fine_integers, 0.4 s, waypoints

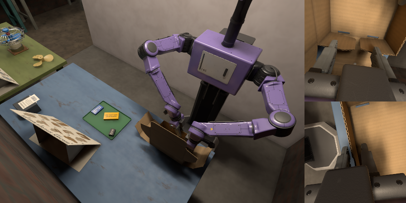R 425 7 56, -1 41 -91, 100 2 0, 25. L 502 114 85, 2 1 -100, -100 -2 -2, 70. Base. Camera 983 193 1017, -51 -38 -77, -62 79 2
42550,715,5647,-19730,-20061,-4214,2548,50183,11412,8466,-22282,21915,-99,6995,0,0,0

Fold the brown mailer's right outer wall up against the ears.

42922,-357,12833,-20169,-19529,-4401,2548,50156,11459,7671,-22353,22004,72,7002,-2,1,-4
